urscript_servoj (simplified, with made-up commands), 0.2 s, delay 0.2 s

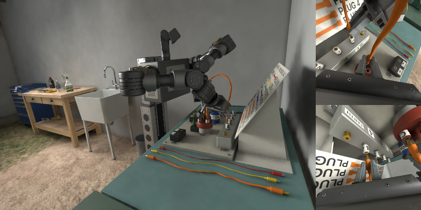R joints 94 54 -95 111 -43 10 82, 549 -185 947, 24 67 -71, -94 33 0, 14. L joints 115 -10 -110 117 -46 -33 -15, 435 -159 947, 46 -54 -71, -76 -65 0, 14. Torso joints 658. Base. Camera 832 -958 1237, -66 70 -26, 74 67 -9
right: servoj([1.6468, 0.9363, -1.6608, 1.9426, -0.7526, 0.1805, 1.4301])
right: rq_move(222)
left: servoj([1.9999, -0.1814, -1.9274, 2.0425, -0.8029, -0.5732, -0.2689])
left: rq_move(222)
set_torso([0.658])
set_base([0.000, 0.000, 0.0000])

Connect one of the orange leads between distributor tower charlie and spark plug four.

right: servoj([1.6416, 0.9335, -1.7027, 1.9361, -0.7131, 0.1701, 1.4138])
right: rq_move(254)
left: servoj([1.9704, -0.1875, -1.9460, 2.0337, -0.7925, -0.5989, -0.2871])
left: rq_move(254)
set_torso([0.655])
set_base([0.000, 0.000, -0.0002])
